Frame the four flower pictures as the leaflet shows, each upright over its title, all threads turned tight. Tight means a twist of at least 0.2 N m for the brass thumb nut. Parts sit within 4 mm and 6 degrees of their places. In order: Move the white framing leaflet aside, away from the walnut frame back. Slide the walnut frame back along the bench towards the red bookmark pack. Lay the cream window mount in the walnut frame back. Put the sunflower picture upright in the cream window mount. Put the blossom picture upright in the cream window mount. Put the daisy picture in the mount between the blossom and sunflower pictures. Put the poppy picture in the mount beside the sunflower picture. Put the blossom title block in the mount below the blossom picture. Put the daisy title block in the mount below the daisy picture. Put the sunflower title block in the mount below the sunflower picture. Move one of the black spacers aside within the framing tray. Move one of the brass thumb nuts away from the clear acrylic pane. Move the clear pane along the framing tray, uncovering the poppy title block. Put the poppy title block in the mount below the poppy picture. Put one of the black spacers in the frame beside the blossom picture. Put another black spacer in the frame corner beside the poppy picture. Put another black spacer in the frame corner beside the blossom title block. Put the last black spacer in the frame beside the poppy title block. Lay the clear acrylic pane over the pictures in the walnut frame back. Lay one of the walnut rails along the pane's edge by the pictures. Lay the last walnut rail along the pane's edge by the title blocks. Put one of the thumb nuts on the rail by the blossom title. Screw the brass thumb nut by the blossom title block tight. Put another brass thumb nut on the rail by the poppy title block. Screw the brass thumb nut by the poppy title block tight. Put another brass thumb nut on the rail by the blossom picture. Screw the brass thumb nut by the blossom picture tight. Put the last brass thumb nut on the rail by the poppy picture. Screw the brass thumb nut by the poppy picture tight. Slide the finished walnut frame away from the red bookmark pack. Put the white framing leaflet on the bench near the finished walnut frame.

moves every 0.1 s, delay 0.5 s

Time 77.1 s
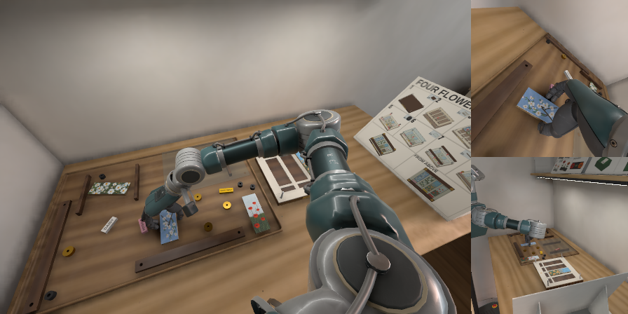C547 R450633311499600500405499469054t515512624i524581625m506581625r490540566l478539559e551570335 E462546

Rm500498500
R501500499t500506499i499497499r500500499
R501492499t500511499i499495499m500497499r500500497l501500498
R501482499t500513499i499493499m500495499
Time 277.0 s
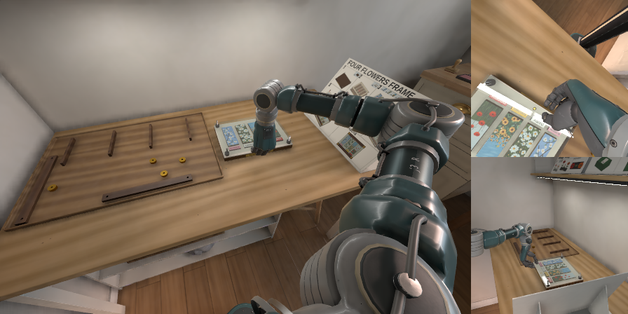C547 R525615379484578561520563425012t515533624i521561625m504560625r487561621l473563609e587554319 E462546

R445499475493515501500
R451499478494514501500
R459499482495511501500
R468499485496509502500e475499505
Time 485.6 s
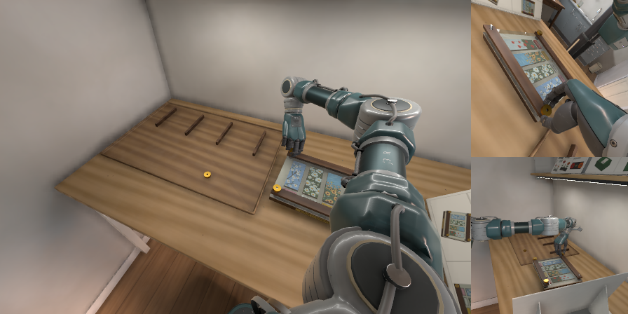C547 R557621374500600500500500400021t515526624i524562626m507563625r490540566l479539559e578557325 E462546

R500499499501559501500t501511497l501501498
R499499499501560501500r500501497l500501498
R499499499501560500500t503512497i499494498m500496498l500500498
R500499499501560500500t502510498m500496499r500501497l500500498
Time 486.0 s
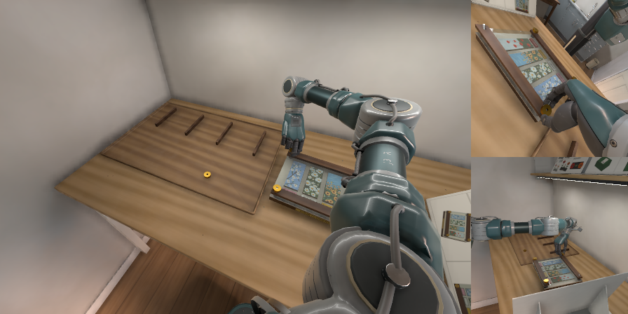C547 R556621374501600500487500401019t515528624i524562625m507563624r490540563l479539557e578557325 E462546

R500499500501560501500t502511498l500501498e535496458
R500499499501558501500t502512497i499493498r500501498
R500499499501552501500t502511497i499494498r500501499l500501499e524496463
R500500500501548501500r500501499
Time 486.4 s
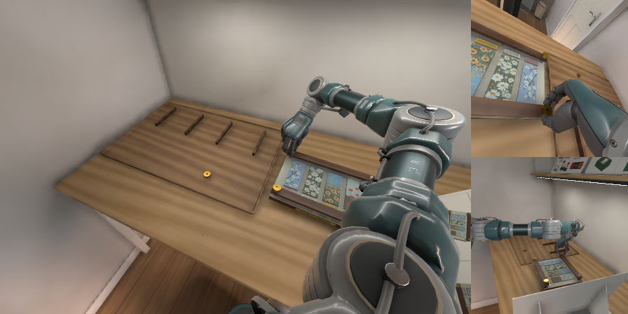C547 R556621375501600500416501446018t514529624i524561625m506562625r490541559l479540554e589556316 E462546

R500500500501542500500r500501499
R500499499500536500500t503511497
R500500499500532500500t503512497i498492498m500495498
R500500499500531500500t503511497i498493498m500496498
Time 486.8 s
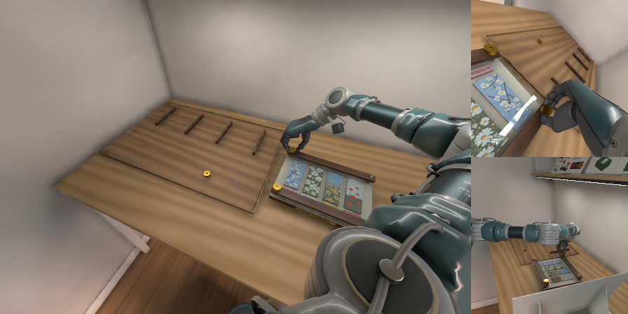C547 R556620375501600500402501519018t514529624i524561625m506562625r490542557l478541552e604553299 E462546

R499500499500531500500t502509498
R499500499500532500500m500497499e501506500
R500499499500532500500t502510497e502517500
R500499499501535500500t503512497m500495498e499521506
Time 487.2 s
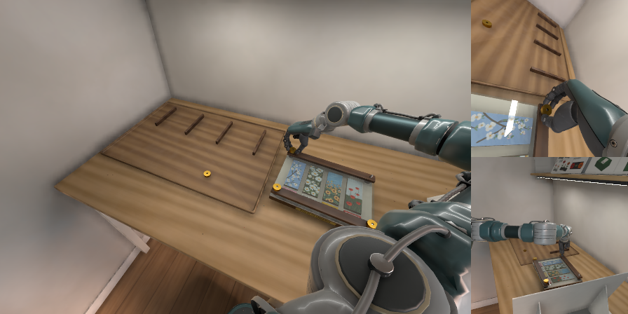C547 R557620376501600500436501577017t514529624i524562625m506562625r490543556l478542551e609549289 E462546

R500500499500543500500
R500499500500551500500i498492498
R500499500500557499500t502514496i498491497
R500499499500560499500
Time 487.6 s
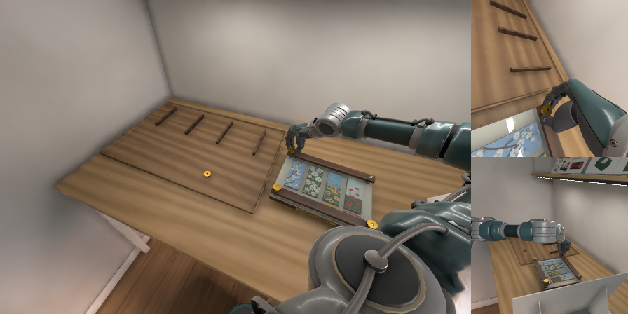C547 R557620375500600500477500597018t514529624i524562625m506562625r490543556l478542551e610547288 E462546

R500499499500561499500
R500499499500561499500i499492498
R500499498499560499500
R500499498499556500500t503511497i499495498m500496498
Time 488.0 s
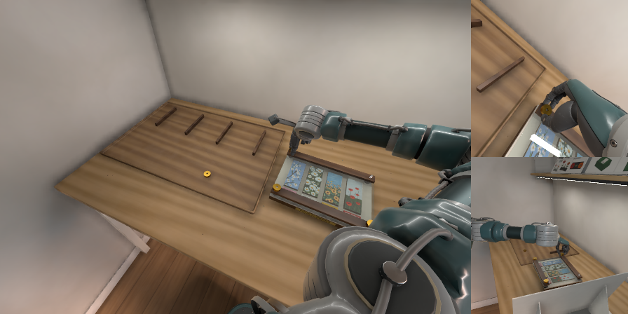C547 R557620375499600500542500591017t515529624i524561625m506561625r490543556l478542551e607553294 E462546

R500499498499536500500t501504499i499499499m500499499
R500499498499514500500t501499500i499501500m500501500
Rt501499500i500501500m500501500
Rt501499500i500502500m500502500
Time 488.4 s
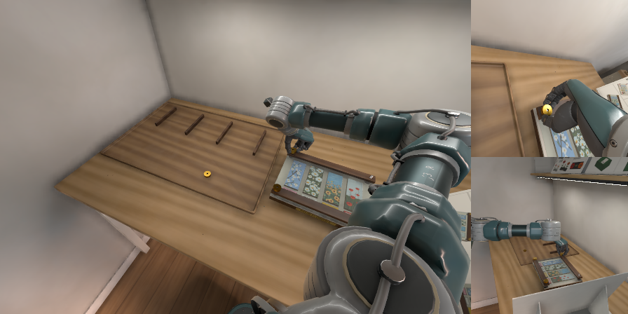C547 R557620375500600501597500525017t513529624i524561625m505561625r490543556l478542551e595555311 E462546

R499499499500500500500t501499500i500503500m500503500
Rt501496500i500507500m500505500r500499501l500499501
Rm500505501r500497503l500499504
Rt501499500m501504501r500498506l500499503
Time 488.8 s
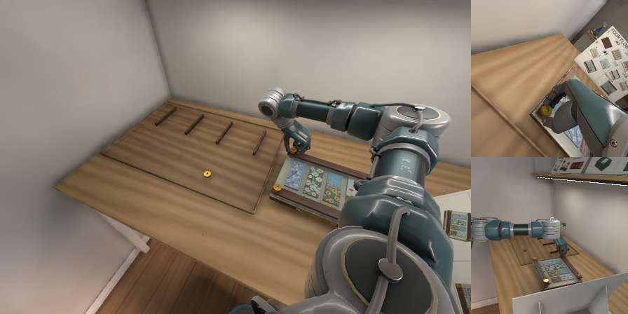C547 R557620375500600500598500482020t513527624i524562625m505562625r490543556l478542551e586557319 E462546

Rl501499505
Rr500500503l501499504
Rr500500502l501499504
Rr500500502l500500502
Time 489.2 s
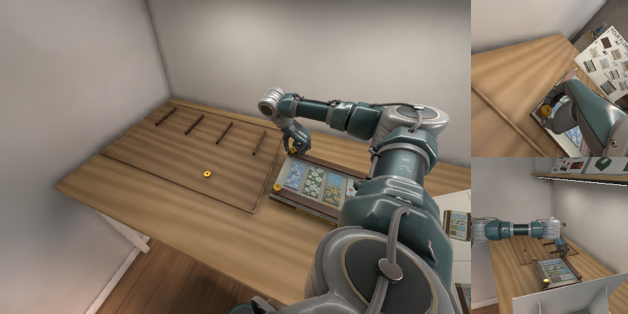C547 R557620375500600500598500482026t514525624i524566625m505566625r490542556l478541551e586557319 E462546

Rr500500502
Rr500500502l500500501
R500499498500496500500r500500502
R500499499500475500500
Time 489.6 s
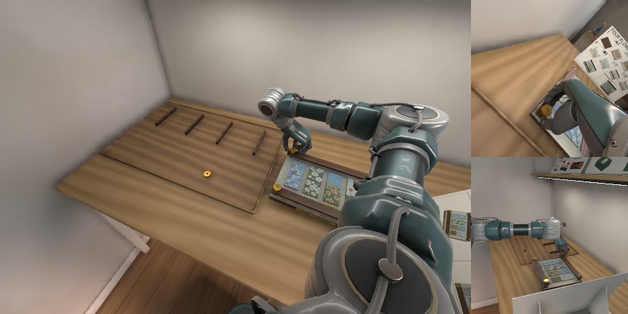C547 R557620375500600500598500482031t515524624i524570625m506570625r490540562l479540557e586557319 E462546

R500498499500453500500
R501497498500443500500
R500498499500440501500
R499499499500440501500
R499499499500440500500e531491457
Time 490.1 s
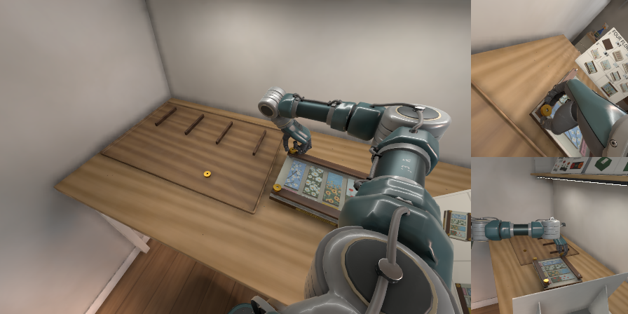C547 R557620375500600500599500484031t515524624i524570625m506570625r490540565l479539560e586557319 E462546

R499500499501441501500
R499500499501443502500e518487465
R500499498501452501500e510481477
R500498499501462501500
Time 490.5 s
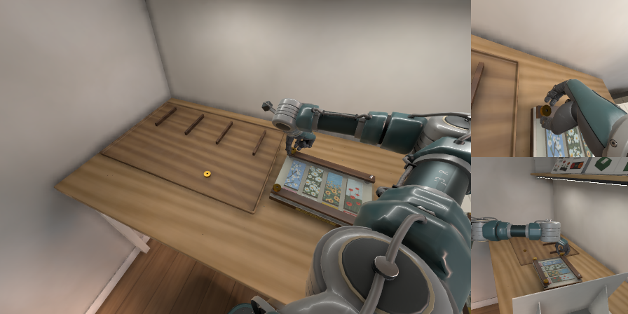C547 R557620375500600499575500566031t515524624i524570625m506570625r490540566l479539560e598554307 E462546

R500499500500467501500
R500498501501469501500
R500499500501469501500
R500499499500469500500e499511505
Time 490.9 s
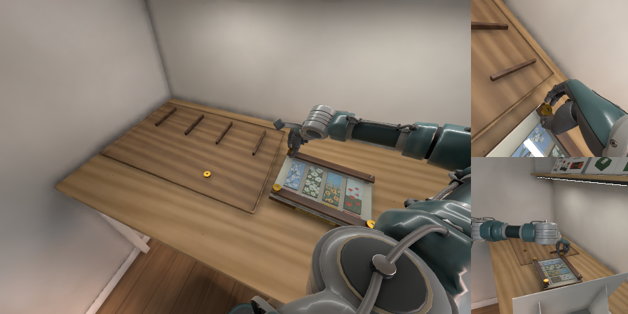C547 R557620375501600499509501600031t515524624i524570625m506570625r490540566l479539560e608550291 E462546

R499500499500469500500
R498499499500466501500
R498500499500460500500
R498499499501455500500
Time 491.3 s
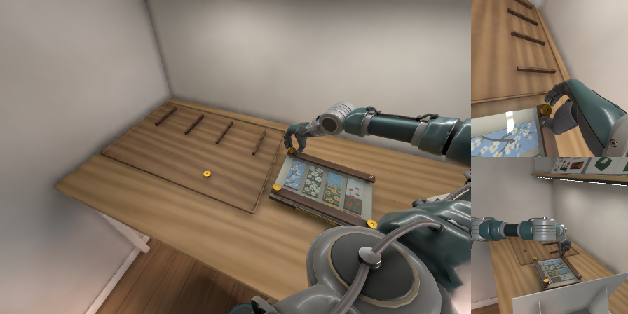C547 R557620375501600500458501591031t515524624i524570625m506570625r490540566l479539560e609545288 E462546

R498499499500449500500
R498499498500444500500
R498500498500441500500
R499499498500440500500
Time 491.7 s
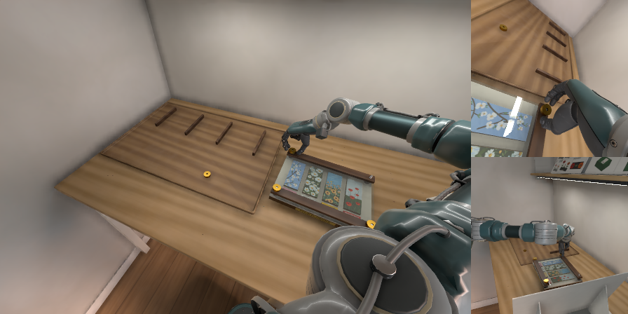C547 R557620375500600500417501556031t515524624i524570625m506570625r490540566l479539560e609550291 E462546

R500499498499439499500e458506543
R500500497499439498500
R500499498500439498500
R501501497500440498500t500501500i500499500m500499500e472499521
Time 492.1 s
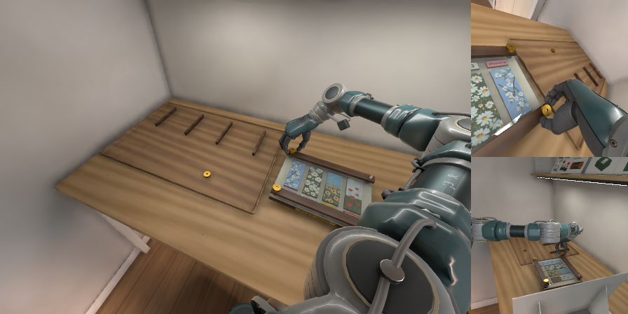C547 R556620375500600501402500482031t515524624i524570625m506570625r490540566l479539560e601554304 E462546

R501501498499458499500t500505500i500495500m500495500
R501500498499481499500
Rt500504500i500495500m500495500
R500500498t500499500i500495500m500495500
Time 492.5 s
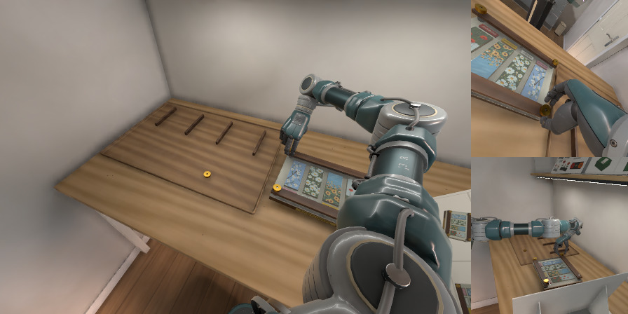C547 R556620375499600501452500412031t515524624i524570625m506570625r490540566l479539560e585556320 E462546

Rt501503499i500499499m500499499
Rt501509498i499498499m500498498r500500498l500500498
Rt501511497r500500497l501500497
R500499498501501499500t501508498
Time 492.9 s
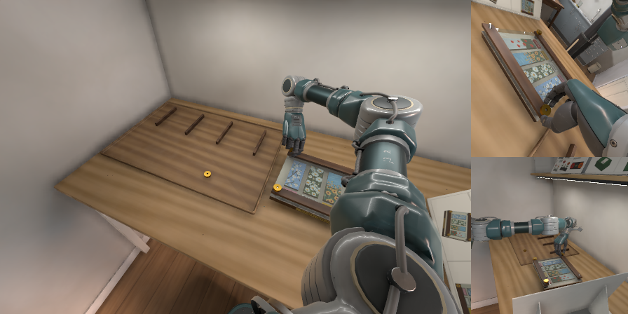C547 R557620374499600500500500400023t514527624i524565625m506565625r490540566l479539560e578556325 E462546

R500499498501518499500t501508498i500497499m500497499r500500497l501501497
R500499498501541500500t501510498i500496499r500500497
R500499498500556501500t501511498i499496499m499496499r500500497l500500498
R500499498500560501500t501513497i499495499m499496499r500500497l500500498
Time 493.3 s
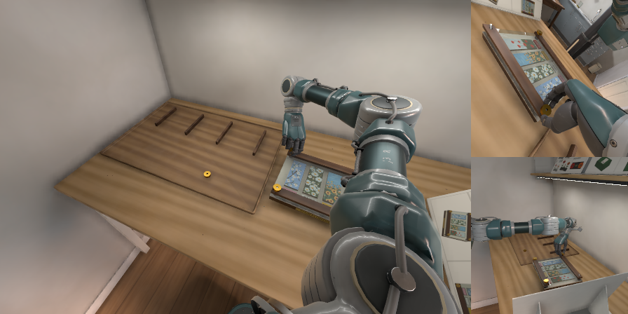C547 R556620374500600500500500400020t515528624i524563625m506563624r490540565l479539559e578556325 E462546

R499499499501561500500i499496499l500500498
R499499499501561500500t503514496i499494498m500494498r500501498l500501498
R500499499501561501500l500501498
R500500499501561501500r499501498
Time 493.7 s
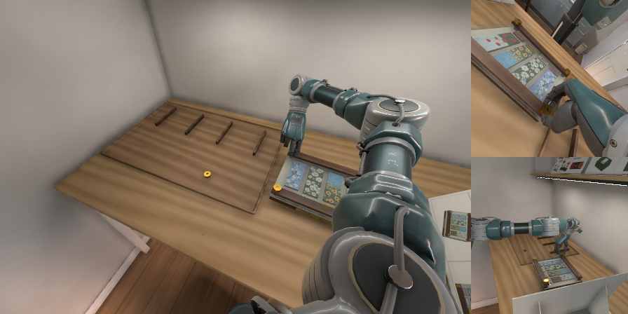C547 R556620374501600501462501408019t514529624i524563625m506562624r491540561l479540555e581556323 E462546

R500499499501557501500
R500499499501551501500e522497465
R500500499501546501500m500495498r500502499l500501499
R500499499501540501500
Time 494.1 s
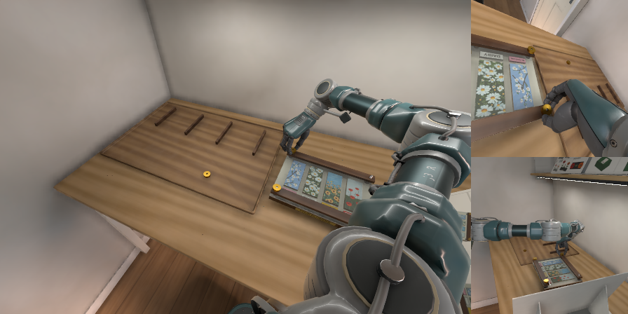C547 R556620375502600500408501461017t513529624i524562625m506561624r491540558l479540553e595555311 E462546

R499500499501534500500
R499500499500531500500
R499499499500531500500t503509498i499495499m500497499
R499500499500531500500m500496499e501499498
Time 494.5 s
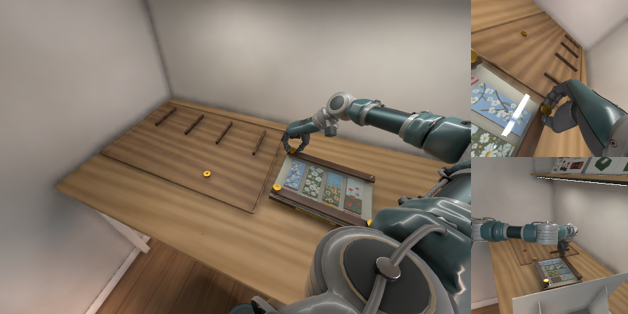C547 R557620376501600499413501549017t513530624i524562625m506561624r490541557l478541551e607552294 E462546

R499500499500531500500t503510498e502512499
R499500499500532500500t503512497i499494498m500495498e501519502
R499500499500536500500t503513497i498493498m500494498e498522508
R499500499500545499500
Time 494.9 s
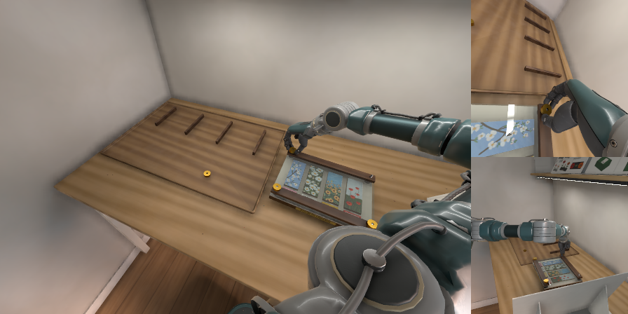C547 R557620376500600500447501585017t514530624i524563625m506561624r490543556l478542551e609547288 E462546

R499499500500553499500
R500500500500558499500t503513496i499493498
R500500499500560499500
R500499499500561499500
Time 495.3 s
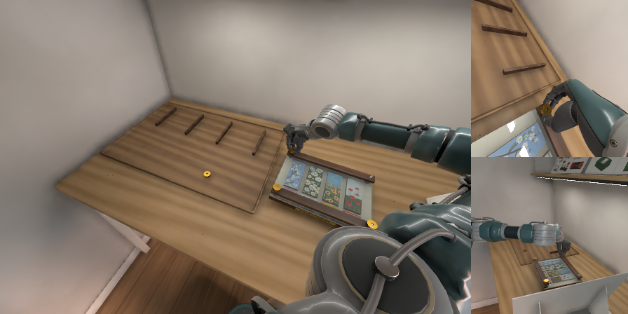C547 R557620375500600500491500600017t514530624i524563625m506562625r490543556l478542551e610550288 E462546

R500499499499561499500e464501543
R500499499499561499500
R499499499499553499500t502510498i499497499m500497499
R499499498499531499500t501502500i500499500m500499500
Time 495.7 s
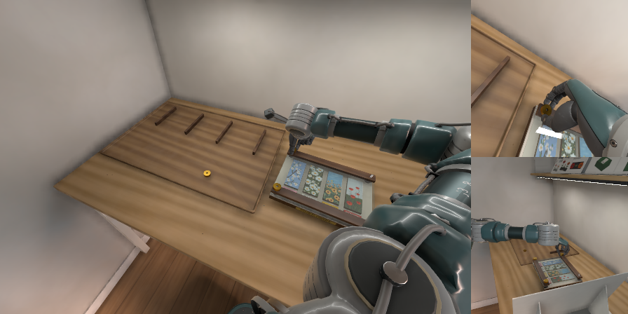C547 R557620375499600501564500577017t514529624i524562625m506561625r490543556l478542551e604554299 E462546

R500499498499511500500t501499500i500501500m500501500
Rt501498500i500501500
Rt501498500i500502500m500502500
R499499499t501498500i500503500m500503500
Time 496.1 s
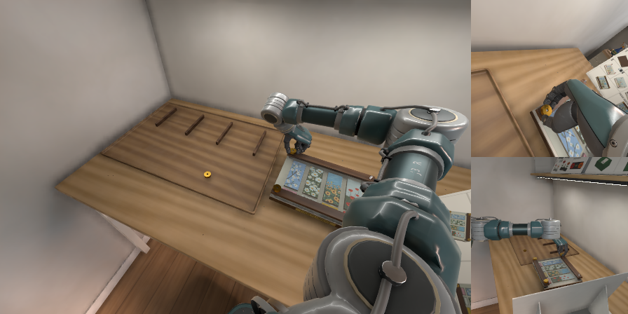C547 R557621375500600501600500510017t513529624i524561625m506561625r490543556l478542551e590556316 E462546

Rt501497500i500505500m500506500r500499502l500499501
Rt501498500i500505500m500506500r500497503l501497503
Rt501499500r500498506l500499504
Rr500499504l500499503
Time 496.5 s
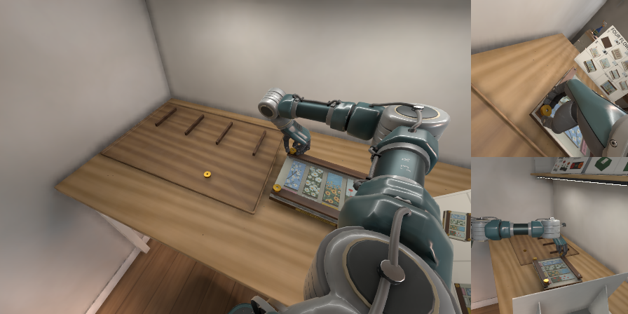C547 R557621375500600500598500482021t513526624i524563625m506562625r490543556l478542551e586557319 E462546

Rr500500503l500499505
Rr500500502
Rr500500502l501500504
Rr500500502l501500502
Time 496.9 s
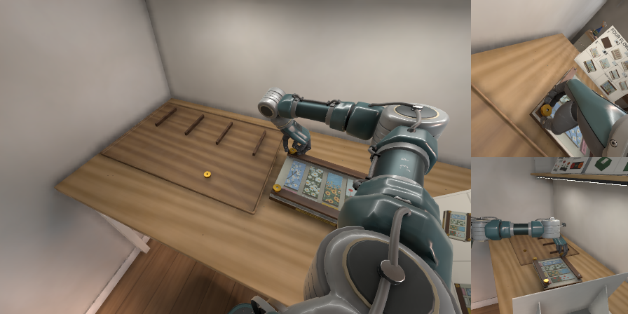C547 R557621375500600500598500482030t514524624i524569625m506569625r490540558l478540553e586557319 E462546

Rr500500502
R500499499500493500500r500500502
R500497499500471500500
R501497499500452500500
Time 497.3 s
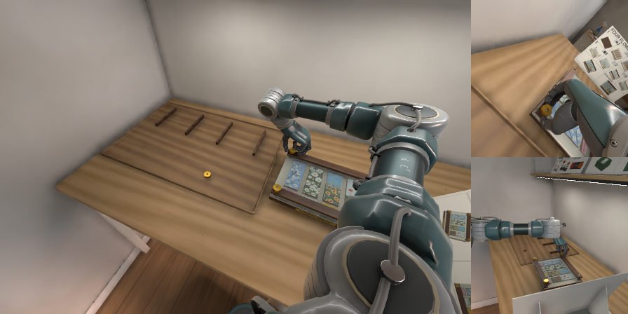C547 R557621375500600500598500482031t515524624i524569625m506570625r490540563l478539558e586557319 E462546

R501497498500443500500m501500500
R500499499500441501500
R499500499500441501500
R499499499501442501500e529492458
R499499499501443501500
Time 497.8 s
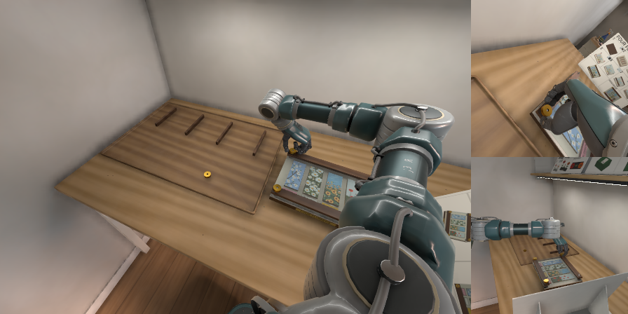C547 R557621375500600500600500500031t515523624i524569625m506570625r490540566l479539560e589557317 E462546

R499499499501446501500
R499499498501454501500
R499499499500462501500
R500499500500465501500
